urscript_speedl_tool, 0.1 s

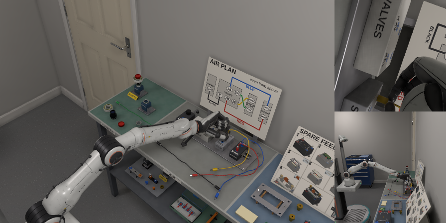R 311 1236 1215, 90 38 -22, 23 0 97, 0, tips 25 55 153, 26 78 156, 9 64 89, -14 61 80, -31 59 72. Base. Camera 1307, -1 66 75, 100 1 0

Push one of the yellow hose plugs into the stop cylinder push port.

speedl(in_tool([0.000, 0.000, 0.000, 0.00, 0.00, 0.00]), a=5)
rq_move(255)
set_thumb([0.000, 0.000, 0.000])
set_index([0.001, 0.009, 0.002])
set_middle([0.000, 0.000, 0.000])
set_ring([-0.006, 0.003, -0.010])
set_little([0.000, 0.000, 0.000])
set_base([0.000, 0.000, 0.00])
